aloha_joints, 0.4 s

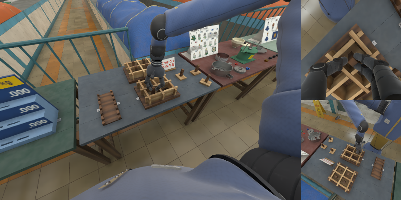R joints 119 33 -117 122 -65 15 116, 637 -109 113, 0 5 -100, 48 88 4, 15, tips 0 -20 176, 15 17 178, -15 18 178. Torso joints 585. Base. Camera 132 -15 596, 63 -9 -77, -14 -99 0
[2.079, 0.573, -2.050, 2.132, -1.140, 0.262, 2.017, 0.10, 0.000, -0.020, 0.176, 0.015, 0.017, 0.178, -0.015, 0.018, 0.178, 0.585, 0.000, 0.000, 0.000]

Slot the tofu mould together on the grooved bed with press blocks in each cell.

[2.079, 0.573, -2.050, 2.132, -1.140, 0.263, 2.017, 0.15, 0.000, -0.024, 0.176, 0.015, 0.023, 0.178, -0.015, 0.022, 0.178, 0.585, 0.000, 0.000, 0.000]
